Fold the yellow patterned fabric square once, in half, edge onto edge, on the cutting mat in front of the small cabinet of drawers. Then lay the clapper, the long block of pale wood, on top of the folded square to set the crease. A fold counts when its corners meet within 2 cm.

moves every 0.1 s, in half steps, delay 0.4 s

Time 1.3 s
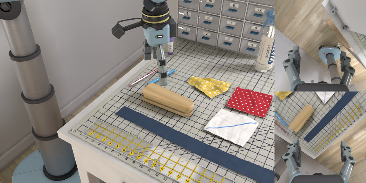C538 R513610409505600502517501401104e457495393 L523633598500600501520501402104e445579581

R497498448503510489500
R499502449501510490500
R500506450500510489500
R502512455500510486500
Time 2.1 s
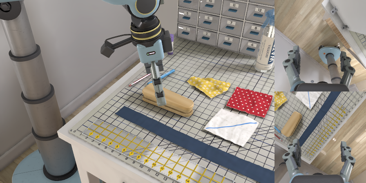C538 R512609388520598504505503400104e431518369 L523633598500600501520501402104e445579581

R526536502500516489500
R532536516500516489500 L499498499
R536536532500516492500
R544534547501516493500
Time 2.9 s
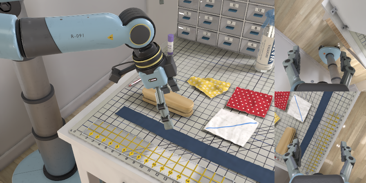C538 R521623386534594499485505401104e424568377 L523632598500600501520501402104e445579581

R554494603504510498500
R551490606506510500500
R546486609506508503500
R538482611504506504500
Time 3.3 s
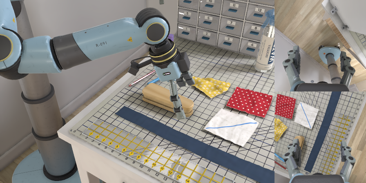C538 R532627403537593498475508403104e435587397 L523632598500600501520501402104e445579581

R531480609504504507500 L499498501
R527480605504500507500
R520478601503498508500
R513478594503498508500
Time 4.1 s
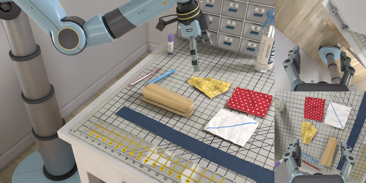C538 R548621448530596502468512406104e457592439 L523632598500600501520501402104e445579581

R500484541
R499488527500498503500
R499494513
hold
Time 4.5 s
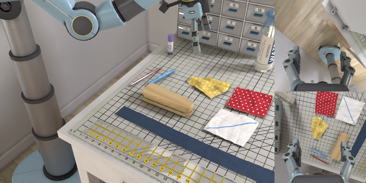C538 R549617464524597503470511405104e462588451 L523632598500600501520501402104e445579581

hold
hold
hold
hold
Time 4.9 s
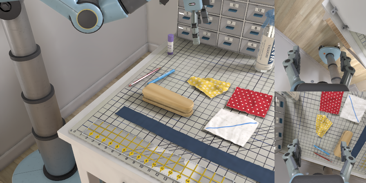C538 R550615469523597503471510405104e463587454 L523632598500600501520501402104e445579581

hold
hold
R499500499 L499502499
R497510500e499514499 L499512499e500514500
R497526500e499530499 L499526499e500530500
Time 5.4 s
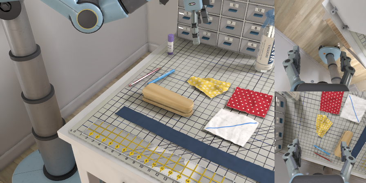C538 R550615468523597503471510405104e463587454 L523632598500600501520501402104e445579581

R499542501e499542499 L500540500e500542500
R500550500e499546499 L500550500e500544500
R500552500e499546499 L500554500e500544500
R499546499e499544499 L499546501e500544500
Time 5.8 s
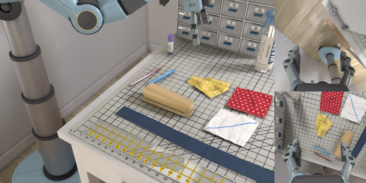C538 R549618468523597503471510405104e463590454 L523635598500600501520501402104e445582581

R499540499e501542499 L500538500e500544500
R500540500e501542499 L500540500e500544500
R500540500e501544499 L499542499e500544500
R500540500e500544500 L500540500e500544500
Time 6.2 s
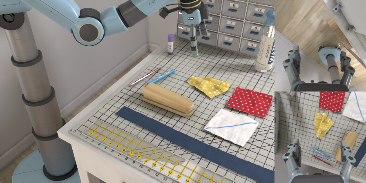C538 R549628468523597503471510405104e463600454 L523646598500600501520501402104e445591581

R499540501e501544499 L500538500e500546500
R499532501e503542500 L497532500e500546500
R500518500e504530498 L497520500e500534500
hold
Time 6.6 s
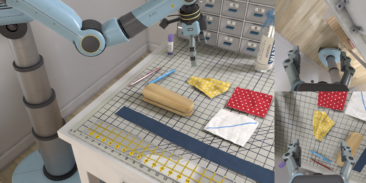C538 R549637468523597503471510405104e463609454 L523655598500600501520501402104e445601581

R499500499
hold
hold
hold
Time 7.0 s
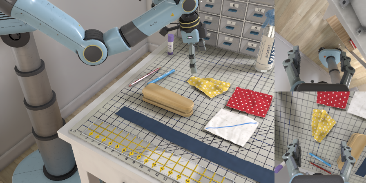C538 R550642468523597504471510405104e464615454 L523660598500600501520501402104e445608581

R504508493501504501460 L500500500
R511518486502510504460
R521532475500516506460
R527542471502520507460
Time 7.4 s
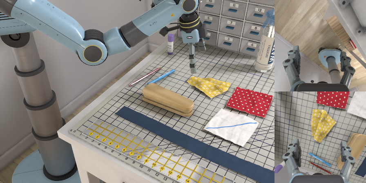C538 R550642468523597503471510405104e463615454 L523660598500600501520501402104e445607581

R532550464500526508460
R533554462500528508460
R529554467500524508460
R523550472502520507470
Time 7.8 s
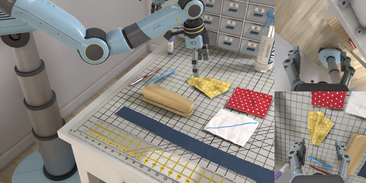C538 R553648464519598502461509408069e466612452 L523660598500600501520501402104e445607581

R515540484
R507530493500504500500
R501516499
R500506500
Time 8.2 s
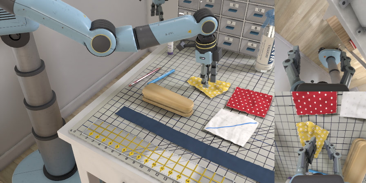C538 R559660457512599500445506417011e473603451 L523660598500600501520501402104e445607581

hold
hold
hold
R500502500
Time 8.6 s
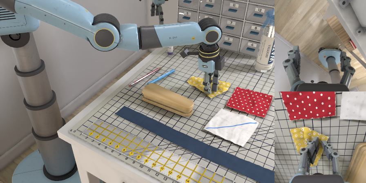C538 R560664456511599500444506418009e475601451 L523660598500600501520501402104e445607581

R500508500
R500510500
R500510500
R500498500
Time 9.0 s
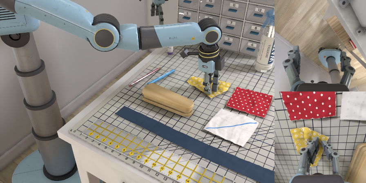C538 R560665456512599500444506418009e475601451 L523660598500600501520501402104e445607581

R497498500
hold
hold
hold
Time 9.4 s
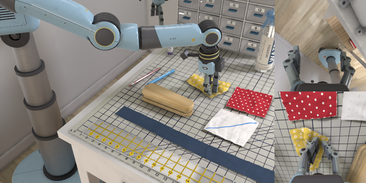C538 R560666456512599500444506418009e475600451 L523660598500600501520501402104e445607581

hold
R500500497
R500500492500490500500
R500502483500480500500
R499502477500472500500
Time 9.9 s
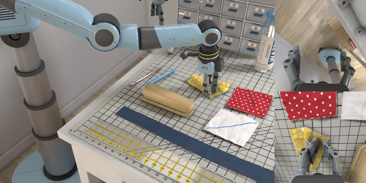C538 R560666456512599500444506418009e475601451 L523660598500600501520501402104e445607581

R499502475499468499500
R498502473499466499500
R495502473500466500500
R494502475500468500500
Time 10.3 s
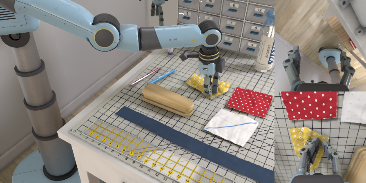C538 R561666454512599501452506413009e475600449 L523660598500600501520501402104e445607581

R491502475500468500500
R489502476500468500500
R490502479500472500500
R494502486499484501500
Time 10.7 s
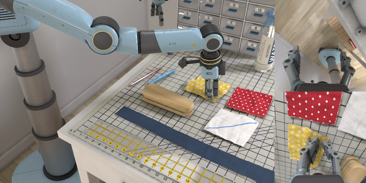C538 R560666449512599503474506404009e474601445 L523660598500600501520501402104e445607581

hold
hold
R499502501
R497502503
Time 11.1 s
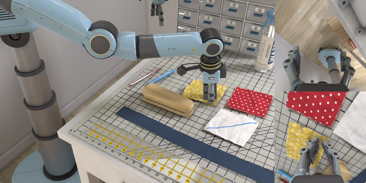C538 R559666444511599506495507400009e473602442 L523660598500600501520501402104e445607581

R492502509500496500500
R485504516500492500500
R477504525500488500500
R471504531500484500500
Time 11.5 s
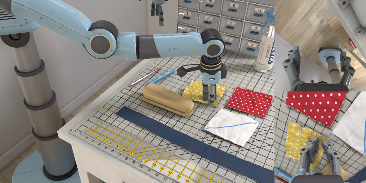C538 R558666444510599506495506400009e473602442 L523660598500600501520501402104e445607581

R471504531500484500500
R477502525500488500500
R488488516
R493472513500500500521
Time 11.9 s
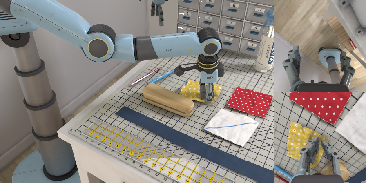C538 R555666448510599506502506400009e469608443 L523660598500600501520501402104e445607581

R499468530500508503500
R499478554497516506500
R501488569496524507500
R499494574495530509500
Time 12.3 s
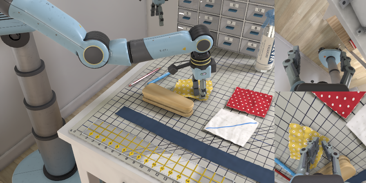C538 R552664452510599507509506401009e467611444 L523660598500600501520501402104e445607581

R499496568495530509500
R500498561495526509500
R500504544497520506500
R499508527499514504500
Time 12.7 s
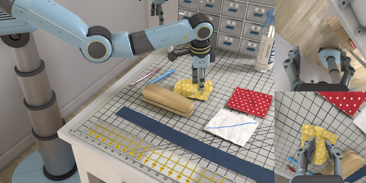C538 R552661463506600504496504400030e470608454 L523660598500600501520501402104e445607581

R499506510499508501500
hold
hold
R497484494501500501500
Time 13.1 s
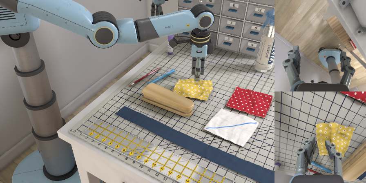C538 R552661475501600499478500402030e473602462 L523660598500600501520501402104e445607581

R494472486501502501500
R488474461
R477488437500502500500
R472496422501504501500
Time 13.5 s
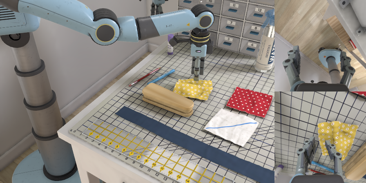C538 R552661475501600499476499403030e473602462 L523660598500600501520501402104e445607581

R472502419501504501500
R475514427
R479526441501502501500
R488534466
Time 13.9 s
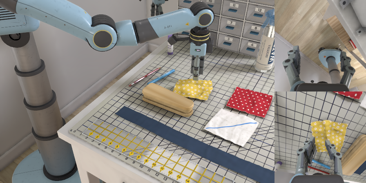C538 R549657466501600500474500403030e469608454 L523660598500600501520501402104e445607581

R495534487500502500500
R499522499500502500500
hold
hold
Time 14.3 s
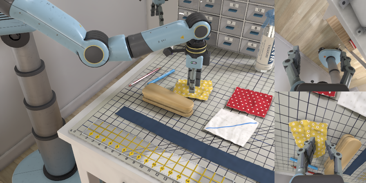C538 R544661452500600501472501404030e465613445 L523660598500600501520501402104e445607581

hold
R500488500500500500503
R500480500
R502482504499504499500
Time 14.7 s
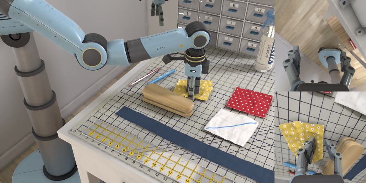C538 R544665451500600501471501404030e465613445 L523660598500600501520501402104e445607581

R503492508499506499500
R502504507
R500514503500502500500
R500514500
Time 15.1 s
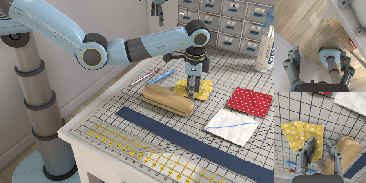C538 R544662451500600501471501404033e465613445 L523660598500600501520501402104e445607581

R500508500
hold
R499500501
hold
